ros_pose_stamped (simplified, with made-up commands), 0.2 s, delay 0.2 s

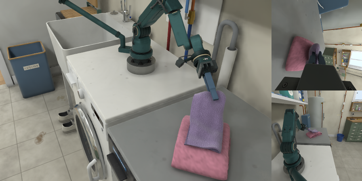R 347 349 135, 79 40 -47, 49 4 87, 9. Camera 990 275 595, -77 -24 -59, -29 96 0
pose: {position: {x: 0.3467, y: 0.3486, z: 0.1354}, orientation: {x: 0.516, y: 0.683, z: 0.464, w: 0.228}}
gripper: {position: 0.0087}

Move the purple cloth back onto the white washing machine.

pose: {position: {x: 0.3796, y: 0.3420, z: 0.2008}, orientation: {x: 0.485, y: 0.650, z: 0.503, w: 0.298}}
gripper: {position: 0.0058}
